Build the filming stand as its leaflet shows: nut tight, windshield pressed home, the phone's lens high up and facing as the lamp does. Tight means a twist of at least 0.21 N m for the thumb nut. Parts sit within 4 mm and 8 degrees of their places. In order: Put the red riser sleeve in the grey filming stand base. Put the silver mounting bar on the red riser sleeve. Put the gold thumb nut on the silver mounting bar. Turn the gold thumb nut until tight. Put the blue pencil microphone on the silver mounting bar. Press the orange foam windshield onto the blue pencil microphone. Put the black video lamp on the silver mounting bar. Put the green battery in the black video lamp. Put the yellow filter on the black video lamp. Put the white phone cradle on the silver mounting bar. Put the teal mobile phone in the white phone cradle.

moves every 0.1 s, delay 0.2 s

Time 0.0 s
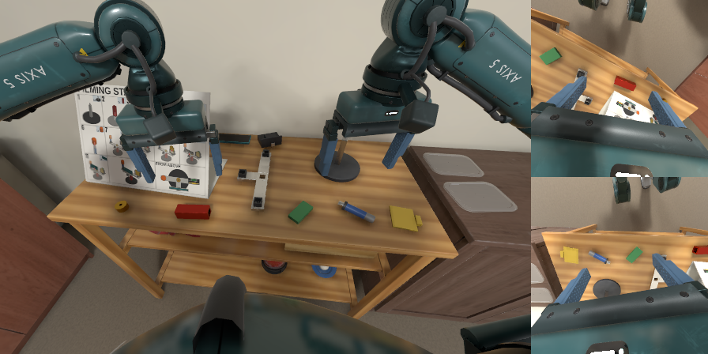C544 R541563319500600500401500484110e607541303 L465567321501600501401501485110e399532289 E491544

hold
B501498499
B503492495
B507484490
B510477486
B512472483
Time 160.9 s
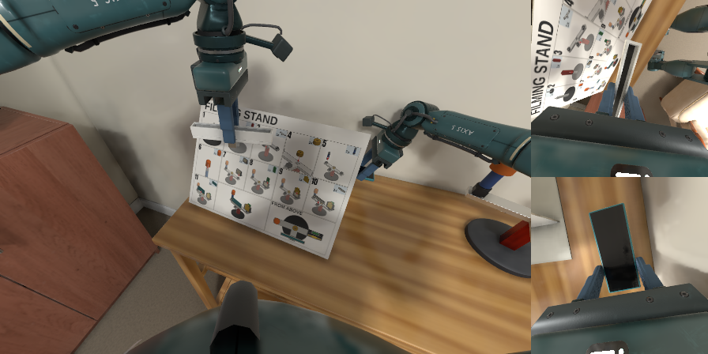C543 R576609372465593512534501594057e614547293 L486553334500600500484500401018e421514299 E494543

R517448461500491517500
R514447460501489519500
R509447457501487522500
R502447455502486524500
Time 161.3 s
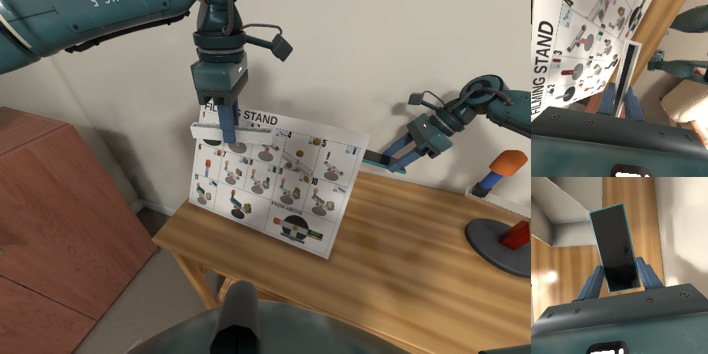C543 R584587357447584509524505597057e625543278 L486553334500600500484500401018e421514299 E494543

R489449454502485527500
R476452454502484528500
R465458457502484527500
R461464462501486523500
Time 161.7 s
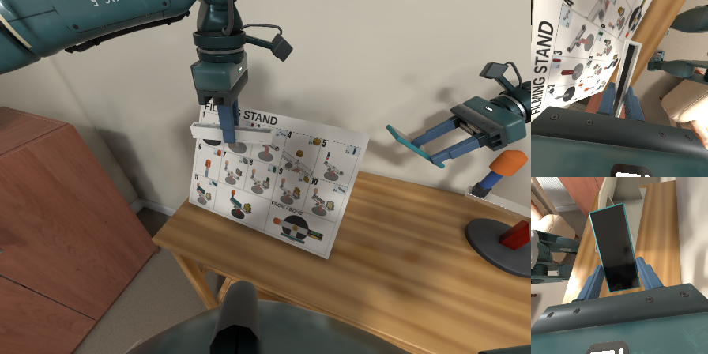C543 R583563336419558496499505600057e632542263 L486553334500600500484500401018e421514299 E494543

R468474473500491517500
R478484483500495511500
R489493492500497506500
hold
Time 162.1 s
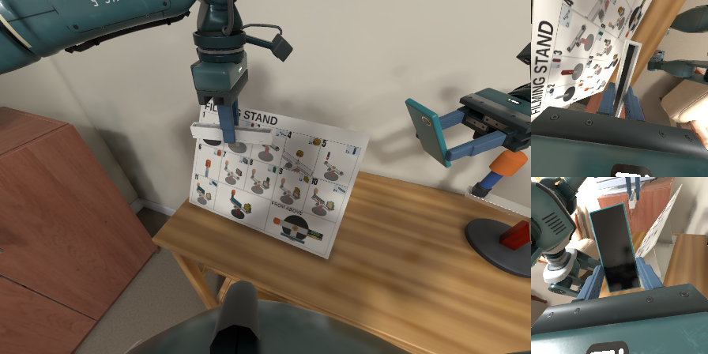C543 R569550322407533483482501598057e633542258 L486553334500600500484500401018e421514299 E494543

hold
hold
B500499499
B498495496
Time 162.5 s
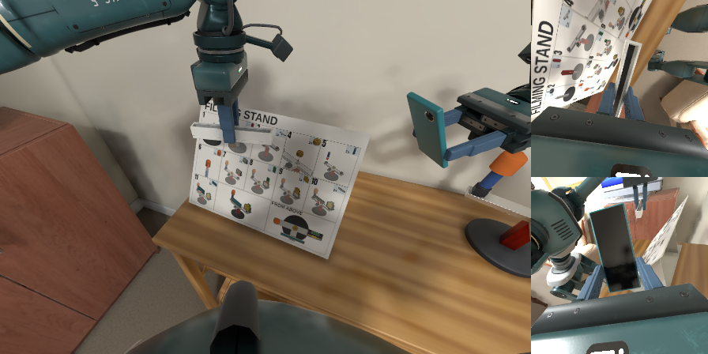C543 R567549321407530481480500598057e633542258 L486553334500600500484500401018e421514299 E494543

B496489489
B493481481
B490474473
B488469469
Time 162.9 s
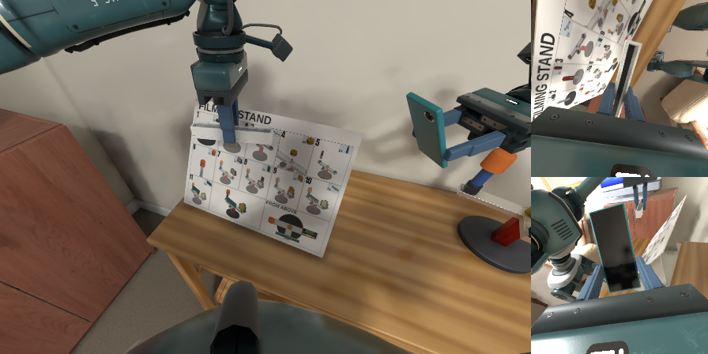C543 R567549321407530481480500598057e632542259 L486553334501600500484500401018e420514298 E494543

B487468467
B487469468
R499499500 B489472471
B491476476
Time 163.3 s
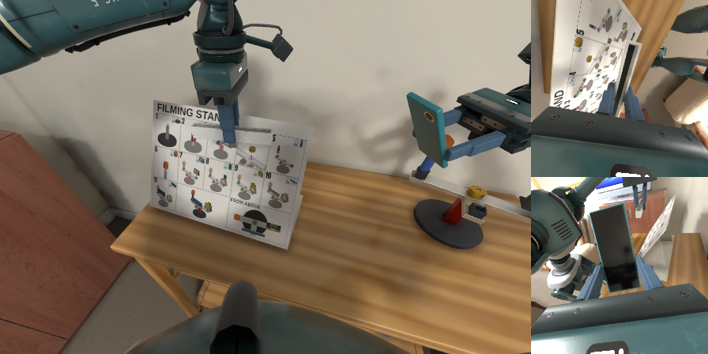C543 R567549321407530481480500598057e633542258 L486553334500600500484500401018e421514299 E494543

B494483482
B497491491
B499496495
B499493492
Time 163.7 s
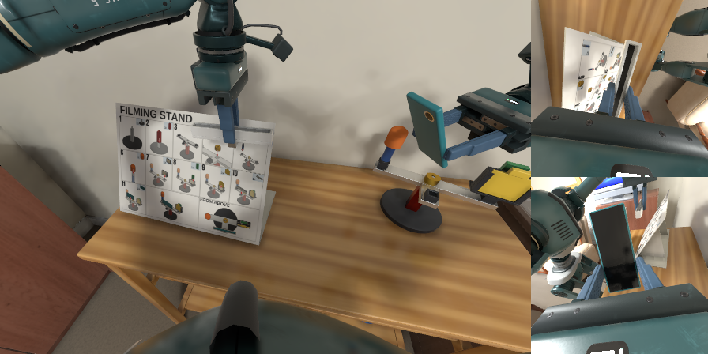C543 R567549321406530481480500598057e632542259 L486553334500600500484500401018e420514299 E494543

B497485484
B496477477
B494471471
B494468468
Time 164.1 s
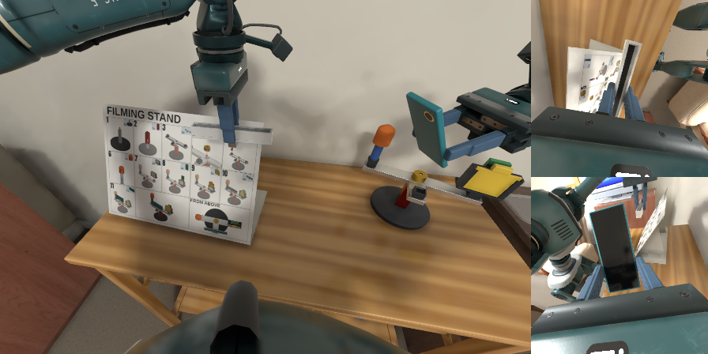C543 R567549321407530481480500598057e632542259 L486553334501600500484500401018e419514298 E494543

B494467467
B494468468
B494472472
B496478477
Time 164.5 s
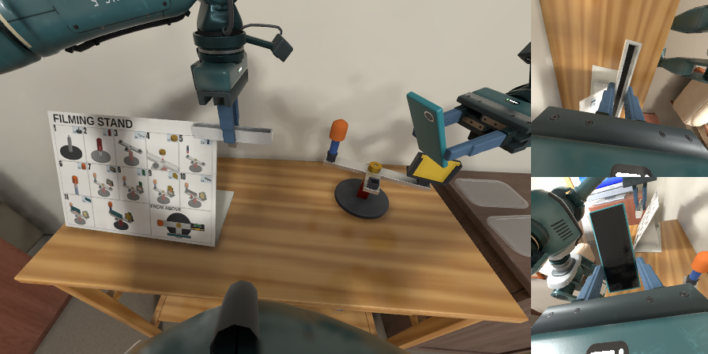C543 R567549321407530481480500598057e633542258 L486553334500600500484500401018e421514299 E494543

B498486485
B499493492
B500496495
B500491491
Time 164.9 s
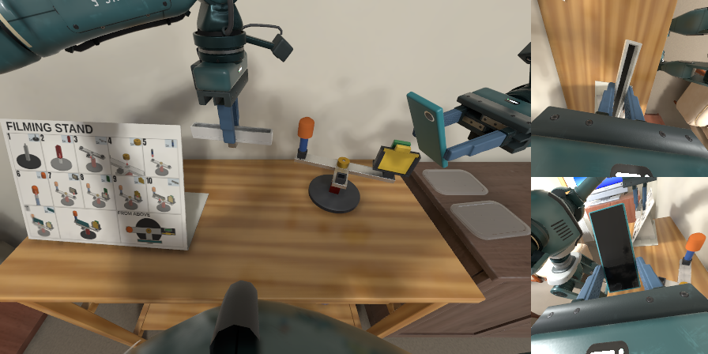C543 R567549321407530481480500598057e633542258 L486553334500600500484500401018e421514299 E494543

B500483484
B500475476
B500470471
B500467468
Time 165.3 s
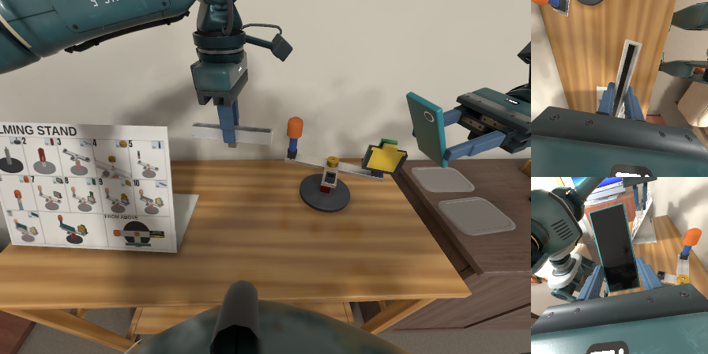C543 R567549321407530481480500598057e633542258 L486553334501600500484500401018e421514299 E494543

B500467468
B500469469
B500473473
B500478479
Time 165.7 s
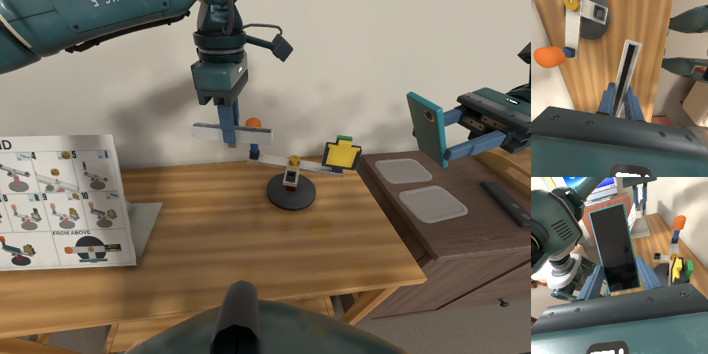C543 R567549321407530481480500598057e631542259 L486553334500600500484500401018e418514298 E494543

B500486486
B500494493
hold
hold
